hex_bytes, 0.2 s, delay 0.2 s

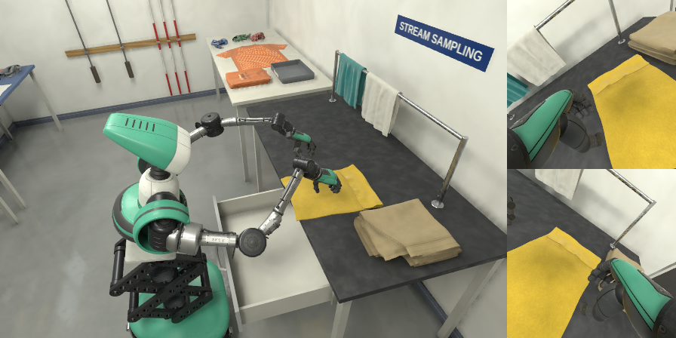R 232 881 957, 2 99 14, 96 -6 28, 44, tips 15 17 124, 21 76 126, 4 77 125, -13 77 122, -28 79 109. L 181 882 1192, 8 99 -10, -97 6 -22, 44, tips 15 -18 124, 21 -77 125, 4 -77 125, -12 -77 122, -28 -79 109. Base. Camera 1830, -4 62 78, 100 7 0

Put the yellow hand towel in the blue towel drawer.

7F68688F38197EB8438988008008008008008008008008008008008008008008007EF7718F37ED7EE8378B7800800800800800800800800800800800800800800800800800800
